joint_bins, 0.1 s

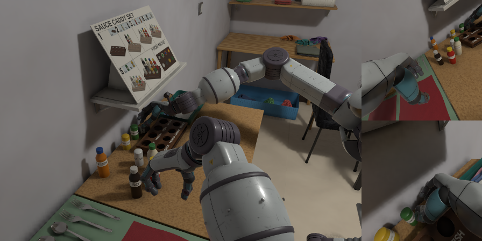R joints 145 35 -123 83 -136 41 -29, 1051 -174 65, 58 52 -62, 64 -77 -5, 49, tips 21 23 153, 30 93 154, 6 93 155. L joints 132 67 -68 118 76 -89 49, 698 314 212, 0 0 -100, -100 -1 0, 61, tips 21 -17 153, 30 -99 155, 6 -99 155. Torso joints 259. Base. Camera 487 792 768, 30 -79 -53, -94 -35 0

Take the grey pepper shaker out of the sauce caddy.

128 127 128 127 129 128 127 105 128 128 128 128 128 128 128 128 128 128 128 128 128 128 128 128 132 128 128 128 128 128 128 128 128 128 128 128 128 128
